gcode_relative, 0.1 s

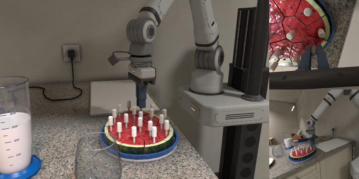R 441 317 68, 0 0 -100, 18 -98 0, 11. Camera 581 1024 323, -16 -95 -28, -99 17 -1

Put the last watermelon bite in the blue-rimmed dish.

G91 G1 X0.0 Y0.0 Z0.0 A0.0 B0.0 C0.0 S8.8
